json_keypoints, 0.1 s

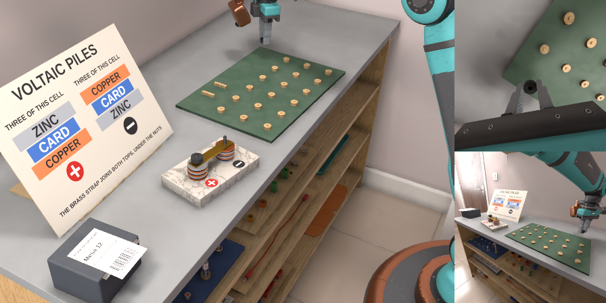R 892 -81 72, 0 0 -100, -91 42 0, 25. Camera -182 1039 775, 60 -54 -59, -67 -75 1
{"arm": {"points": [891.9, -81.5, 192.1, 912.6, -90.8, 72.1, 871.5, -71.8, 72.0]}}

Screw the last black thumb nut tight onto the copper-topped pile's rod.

{"arm": {"points": [857.5, -34.9, 228.7, 867.1, -37.6, 108.7, 848.0, -31.6, 108.7]}}
